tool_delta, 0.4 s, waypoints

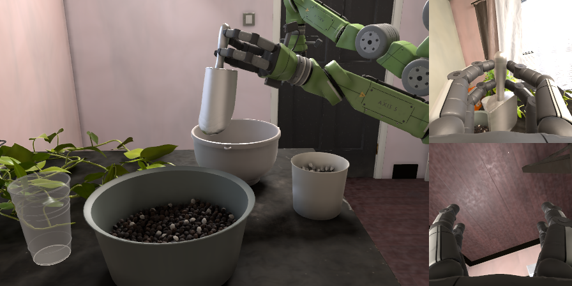R 275 237 1394, 0 100 0, -46 0 -89, 126, tips 18 -74 147, 18 74 147, -18 74 147, -18 -74 147. L 19 67 804, -92 -35 -16, -25 21 94, 15, tips 18 15 146, 18 -16 146, -18 -13 145, -18 13 145. Camera 1318, -1 32 95, 100 2 0

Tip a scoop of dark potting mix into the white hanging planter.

R500500500 L457424547507489492485t500476488i501538477m501537475r501466480
